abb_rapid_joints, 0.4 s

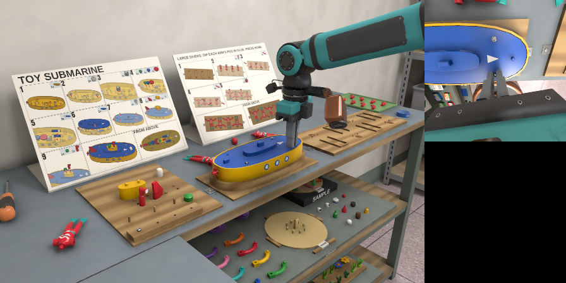R joints 18 -2 111 0 71 169, 591 -171 68, 0 0 -100, -11 -99 0, 7. Base. Camera 255 755 460, 50 -78 -38, -84 -54 -1
MoveAbsJ [17.8,-2.3,111.3,-0.3,70.8,168.7], vmax, fine, tool0;
g_MoveTo 7.3;
Set_base [0.0,0.0,0.0];

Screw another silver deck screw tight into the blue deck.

MoveAbsJ [17.8,-2.3,111.4,-0.1,70.7,170.5], vmax, fine, tool0;
g_MoveTo 22.3;
Set_base [-0.1,0.1,0.0];
